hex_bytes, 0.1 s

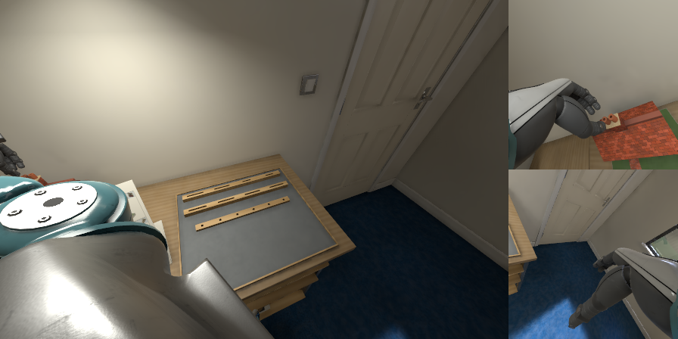R 407 309 59, 0 100 0, 68 0 73, 96, tips 15 -12 123, 21 106 124, 4 106 125. L -733 352 401, -4 100 5, 65 7 -76, 24, tips 15 -27 124, 24 -67 126, 7 -67 125. Base. Head 43 41. Camera 617, 0 66 75, 100 0 0

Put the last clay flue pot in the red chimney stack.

80080080080080080000080080080080080080080080080084587B754800800800BE9800800800800800800800800800800800800800800
